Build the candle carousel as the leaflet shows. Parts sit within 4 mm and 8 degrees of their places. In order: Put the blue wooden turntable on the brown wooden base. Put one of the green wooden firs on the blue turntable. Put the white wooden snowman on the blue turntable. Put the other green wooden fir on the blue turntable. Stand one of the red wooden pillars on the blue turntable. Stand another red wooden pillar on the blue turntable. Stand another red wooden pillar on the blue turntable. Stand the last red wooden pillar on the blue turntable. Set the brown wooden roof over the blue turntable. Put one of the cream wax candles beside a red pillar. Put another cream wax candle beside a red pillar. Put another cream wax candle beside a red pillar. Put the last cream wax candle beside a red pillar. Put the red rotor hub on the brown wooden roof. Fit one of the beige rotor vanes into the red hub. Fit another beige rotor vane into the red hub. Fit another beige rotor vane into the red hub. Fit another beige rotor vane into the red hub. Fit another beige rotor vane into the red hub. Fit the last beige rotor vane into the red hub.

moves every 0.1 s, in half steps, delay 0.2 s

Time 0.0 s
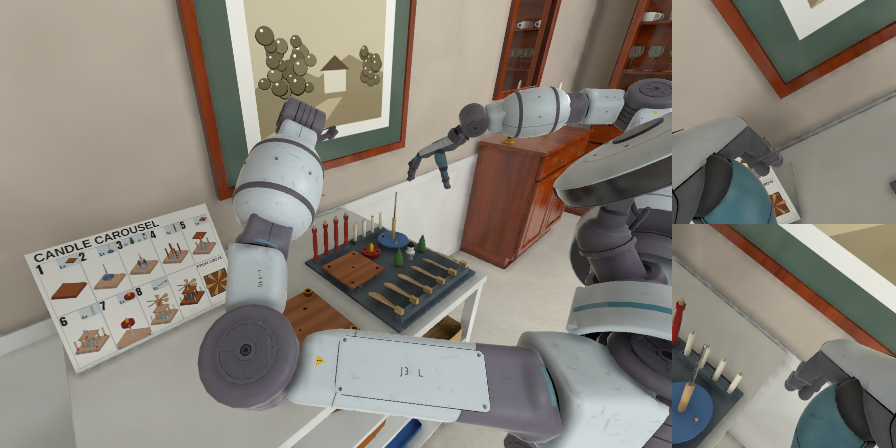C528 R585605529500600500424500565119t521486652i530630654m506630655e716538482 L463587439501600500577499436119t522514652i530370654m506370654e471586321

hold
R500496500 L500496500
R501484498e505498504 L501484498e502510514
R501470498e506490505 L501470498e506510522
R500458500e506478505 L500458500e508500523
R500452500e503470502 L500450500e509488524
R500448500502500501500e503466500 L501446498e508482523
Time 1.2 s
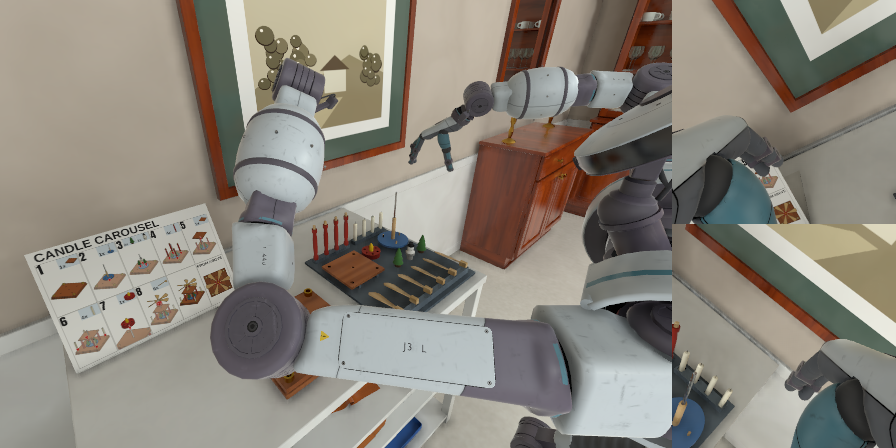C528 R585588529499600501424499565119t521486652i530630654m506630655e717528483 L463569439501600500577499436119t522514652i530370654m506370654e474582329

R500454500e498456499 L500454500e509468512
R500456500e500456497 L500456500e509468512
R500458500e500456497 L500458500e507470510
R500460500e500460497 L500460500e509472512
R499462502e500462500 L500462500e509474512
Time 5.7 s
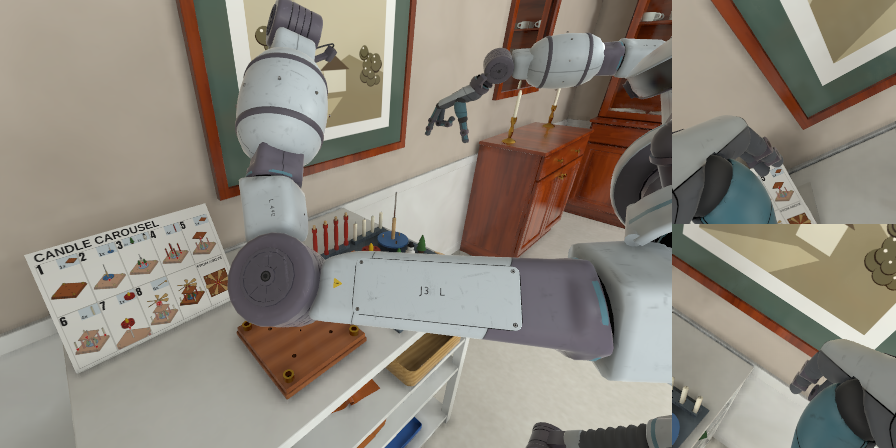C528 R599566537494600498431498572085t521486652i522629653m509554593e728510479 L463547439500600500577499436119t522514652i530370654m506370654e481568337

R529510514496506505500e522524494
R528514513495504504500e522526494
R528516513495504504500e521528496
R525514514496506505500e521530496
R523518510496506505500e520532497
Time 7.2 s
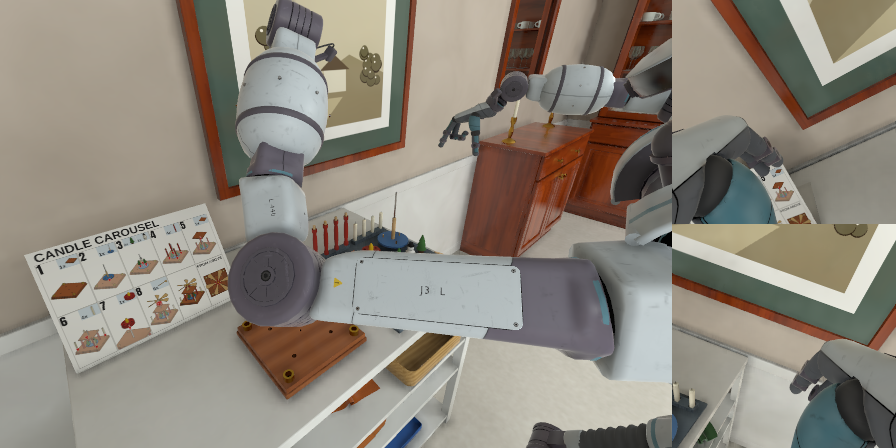C528 R613580544479597485439499579085t521486652i522629653m509554593e742535477 L463547439500600500577499436119t522514652i530370654m506370654e481568337

R480524493494498505500e490536513
R476524492496496505500e490536513
R473522490496496505500e486534515
R470520490495496504500e486532515 L500500500
R467518488495494504500e482528517
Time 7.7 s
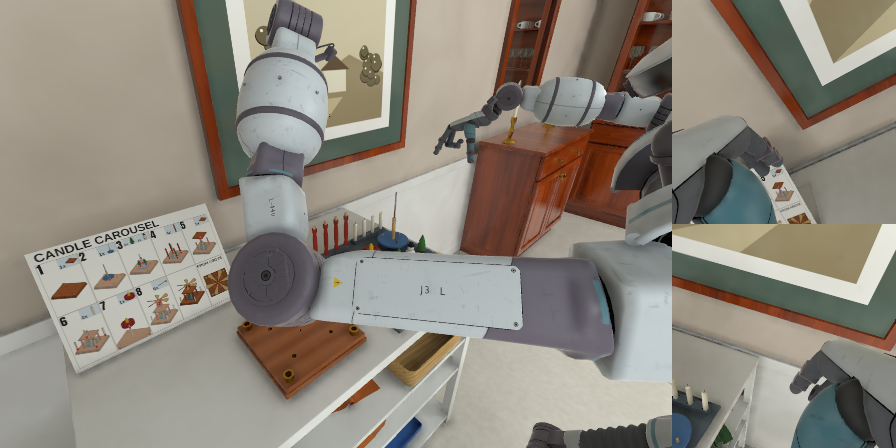C528 R608586543474594480437500578085t521486652i522629653m509554593e741545480 L463547439500600499577499436119t522514652i530370654m506370654e481568337

R464516488496494505500e481526518
R462516487498494503500
R461512486496492502500
R458510483496492502500e474520521
R458508483498492503500e474510518 Le500496497
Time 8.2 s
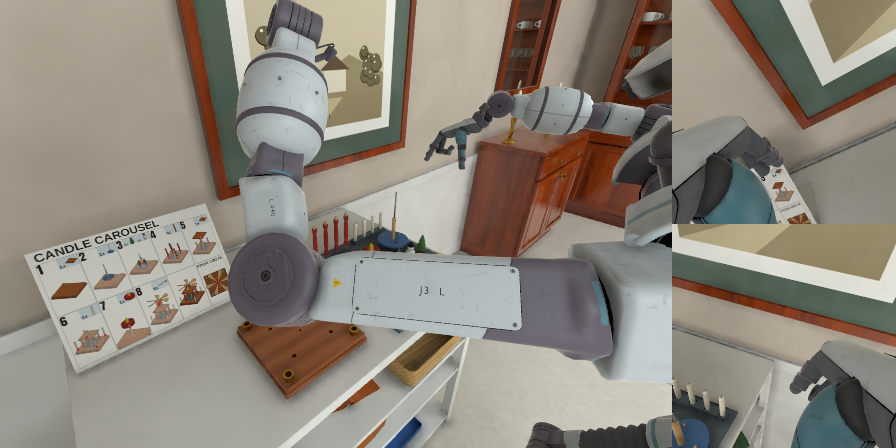C528 R599591539472593475434500575085t521486652i522629653m509554593e736553484 L463547439500600499577499436119t522514652i530370654m506370654e480568337

R458506483500492503500e474506518
R453504480500492500500e468508523
R450498480500490500500e466506522
R454500481500492500500e467502520
R460500483500492500500e472498517
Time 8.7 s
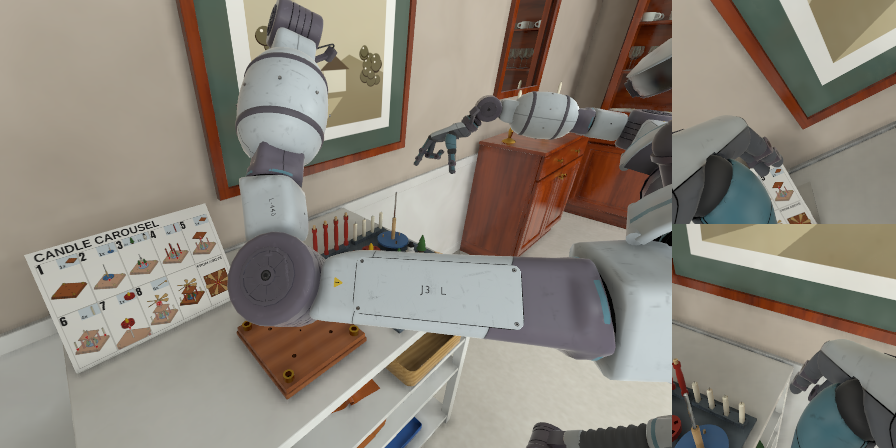C528 R589593535473592471429501570085t521486652i522629653m509554593e728557489 L463547439500600499577499436119t522514652i530370654m506370654e480567336

R462496481503492500500e470496517
R463496482503492500500e474494515
R463494482503492500500e471490516
R465492486503492500500e472490514
R466492485504494498500e472488514
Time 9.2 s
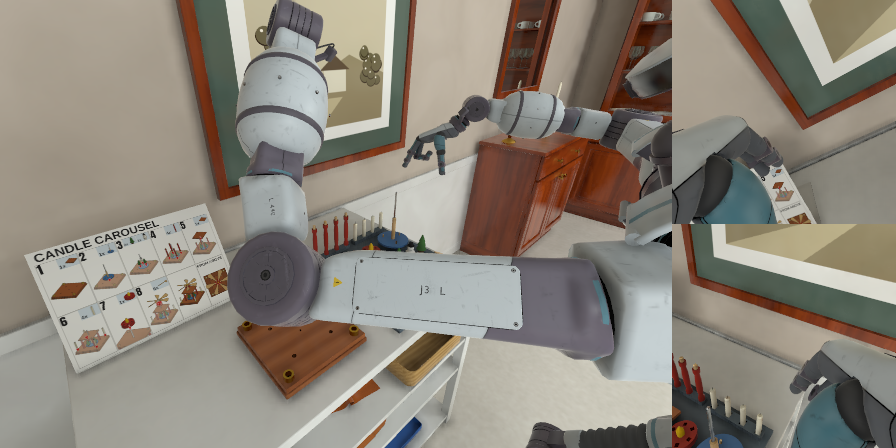C528 R578593530476592470423501564085t521486652i522629653m509554593e720556494 L463547439500600499577499436119t522514652i530370654m506370654e480568336

R469494484504494498500e473488512
R472492487504494498500e477486510
R474490488504494498500e474484511
R476490489504494498500e474482511
R478492489504494498500e476484509
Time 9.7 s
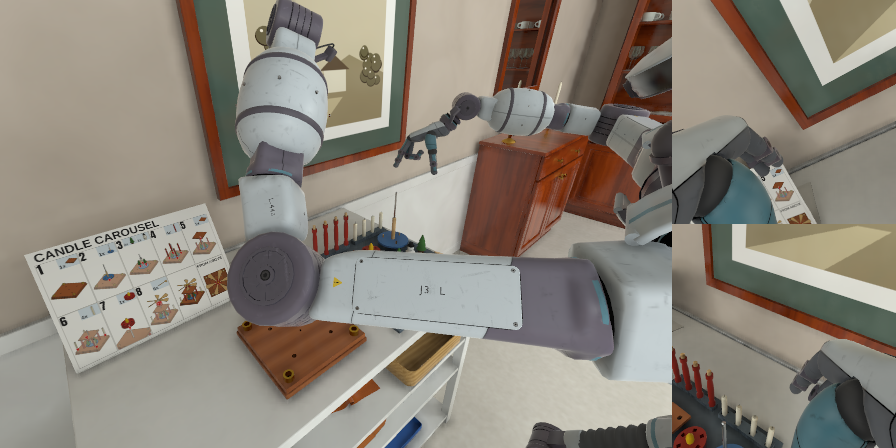C528 R570591526479594472419500559085t521486652i522629653m509554593e713553498 L463547439500600499577499436119t522514652i530370654m506370654e480567336

R480490490504496498500e482482507
R483490492504496498500e480478507
R485490494505496496500e480480507
R485490494e484484505
R486492495504498498500e486486505
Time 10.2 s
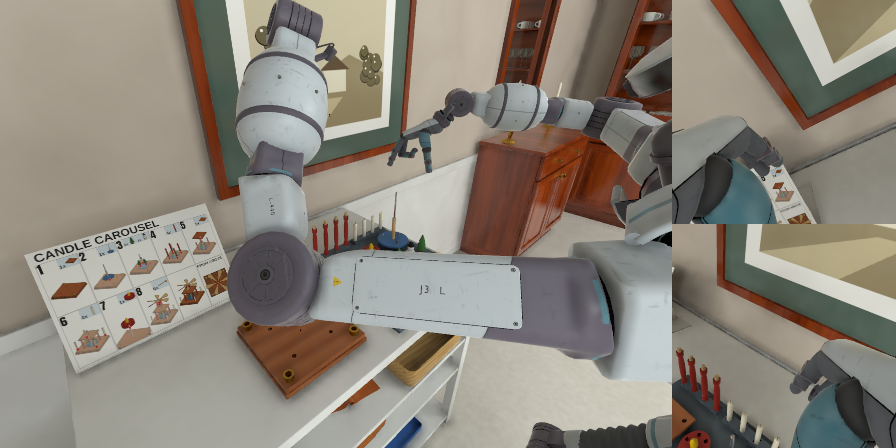C528 R564588524483595474417500555085t521486652i522629653m509554593e708548500 L463547439500600499577499436119t522514652i530370654m506370654e480567336

R488492496504496498500e486488505
R491494496504496498500e488486503 Le500502500
R492492497502498497500e489484502
R494494498e492486501
R494494498503498500500e494492501
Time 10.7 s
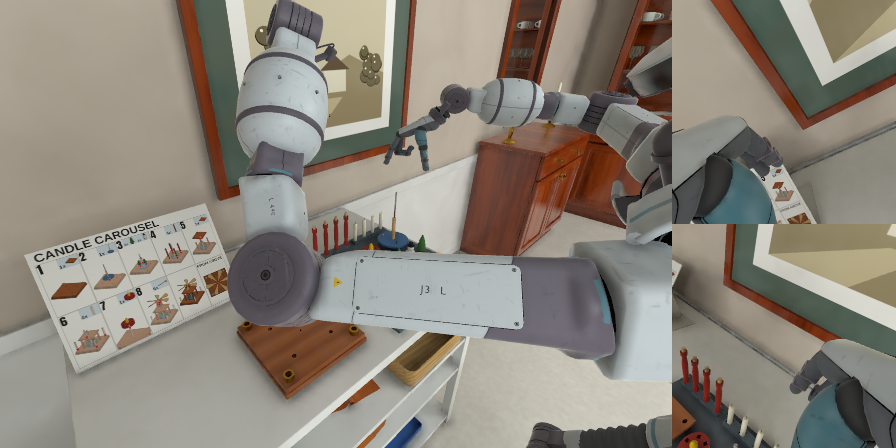C528 R561586523486596477415500553085t521486652i522629653m509554593e704544501 L463547439500600499577499436119t522514652i530370654m506370654e481567336

R494496498503498500500e494492501
R497496498e492492501
R497496500501500498500
R498500499
R498498499
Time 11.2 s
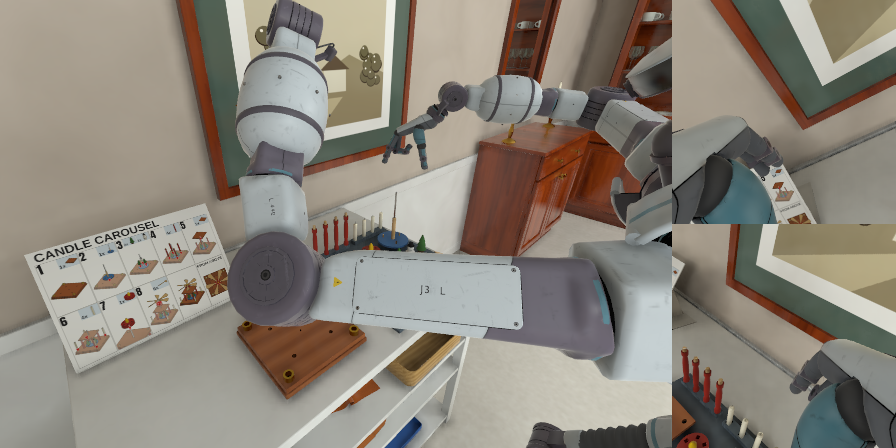C528 R559585522487597479414500552085t521486652i522629653m509554593e702542501 L463547439500600500577500436119t522514652i530370654m506370654e480567336

hold
hold
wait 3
R498510499t500501500i499493502 L498502496t500499500i500501500m500501500
R500522497499500502500t500504501i499488502 L498504489t500496501i500504501m500505500e496496479
R498544496495500504500t500507501i500486501 L497506480503502500500t500493501i500507501m500508500e492502467
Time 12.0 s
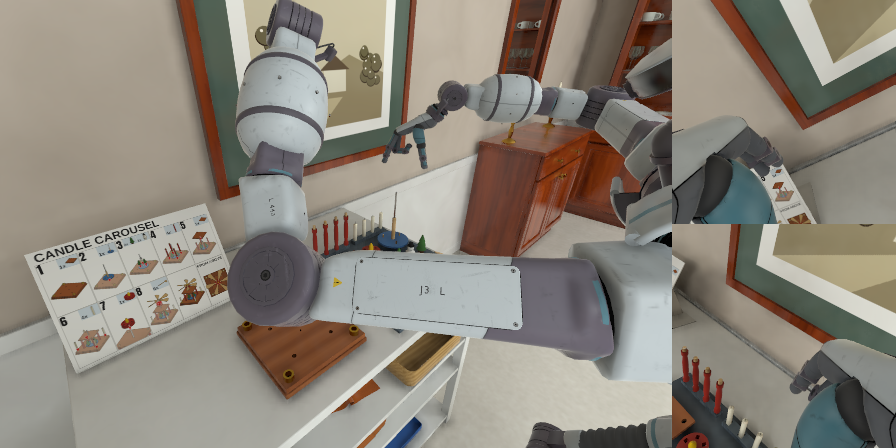C528 R559585522488597479414500552085t521486652i522629653m509554593e702541501 L463547439500600499577499436119t522514652i530370654m506370654e480568337

R496562495492500507500t500509501i500488500 L496508472504506501500t500491501i500509501m500510500
R498588493487500510500t500511501i500490500 L493516462504508501500t500489500i500510500m500511500
R495596494485500514500t500511500i500490500e511530498 L492514454506508502500t500489500i500510500m500511500
R498606493484500515500t500511500i500489500e506530499 L490518443505508504500t499489500i500510500m500511500
R496602492485500514500t500511500i500489500e506530499 L490522437506510505500t499489500i500511500m500511500
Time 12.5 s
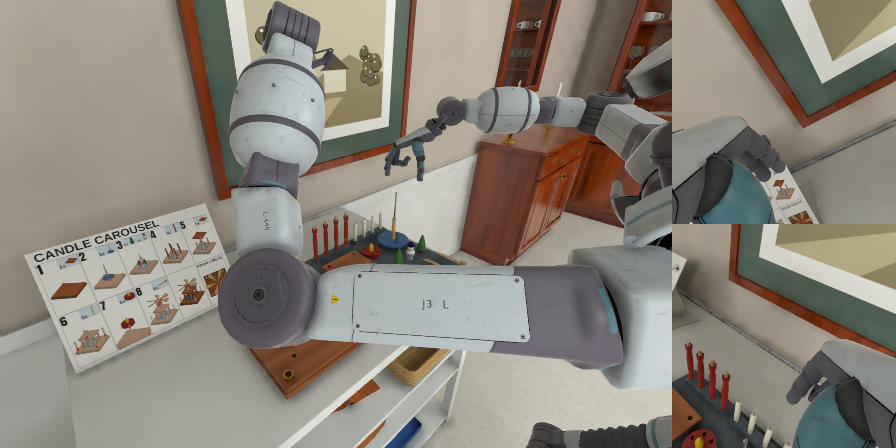C528 R558598521483595474414499552066t522497653i521611654m509554593e703546501 L462549434500600502574502433102t522503653i530382655m506381654e479570328

R497592490487500510500t500511500i500489500e499530502 L488526429508512503500t500489500i500511500m500511500
R496574489491500508500t500511500i501489500e496524502 L488526423508512503500t500499500i500499500m500501500
R494552491494500505500t500510500i501489501e493516502 L486530419508514503500t501492500i500503500m500502500
R493530492t500510500i501495500 L485528414509514504500t500501500i500501500m500502500
R496514495t500510500i500496500 L484532408510514503500t500496500m500505500
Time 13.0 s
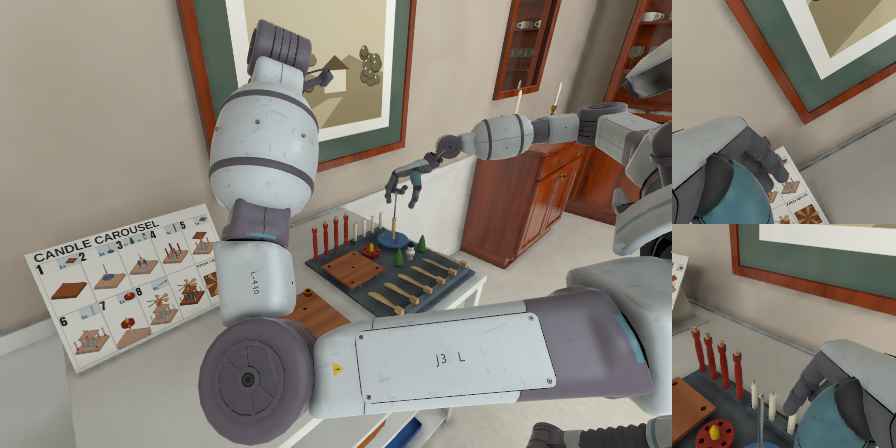C528 R557622518474589462414497551040t522514653i522594654m509554593e703553501 L459555417496600508568509427072t521488653i530396655m506396654e479579307

R501508496t500510500i500496500 L485536404510516503500t500498500i500504500m500505500
Rt500501500i500496500m500500499 L483532402509516504500t500494500m500501500
Rt501510498i502485497m500500497 L483534402509516504500t501482498i500511499m500505499
Rt500501500i500499500m500501500 L484534408509516504500t500499500i500501500m500501500
Ri500502500m500500501 L485532414509514504500i500499500
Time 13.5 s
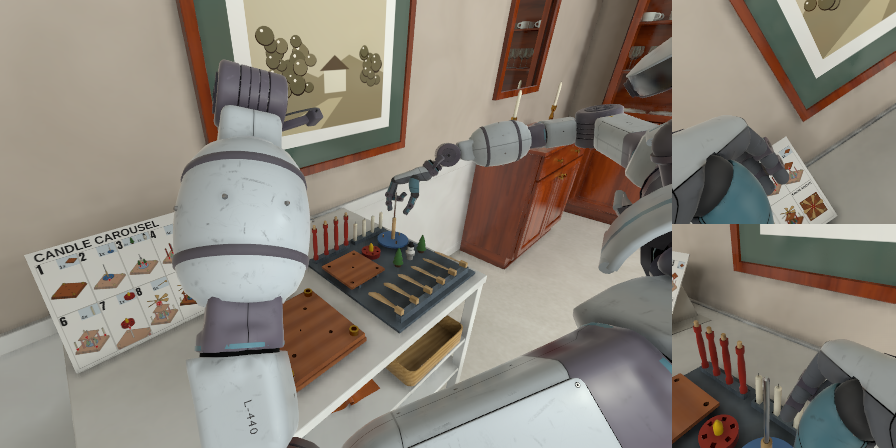C528 R556626517473588461414496552023t522527653i522586655m509554593e702555502 L455563393493598518556519419064t522484653i530399655m506400655e485588275

Rt499500501 L486528422508514503500i500496500
Ri499503500 L488526429508512503500
L488524436506510502500
L490522437506510502500e543530452
L488524433508512503500e540580490
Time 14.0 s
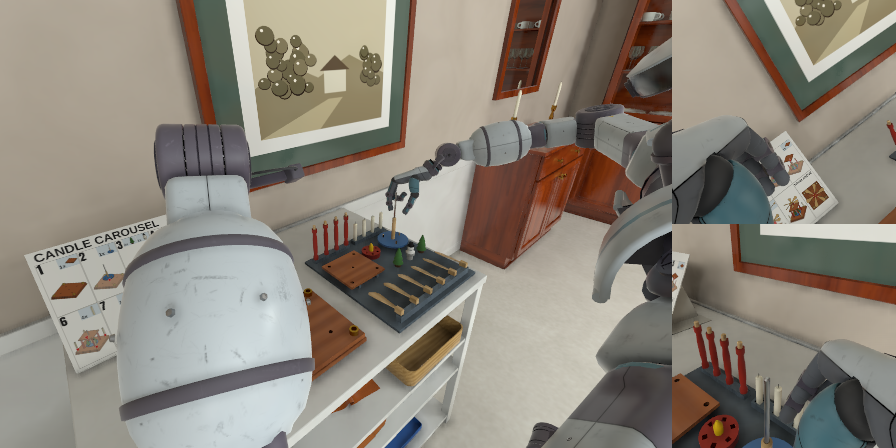C528 R556626517473588461414496552019t521530654i523584654m509554593e702555502 L451571372492596528544528415061t522483653i530401655m506401654e499589245

L487530428508512503500e541604508
L483532420508512503500e546592505
L484534411506514505500e548572496
L484534408506516505500e548560493
L486534409506516505500e541554498
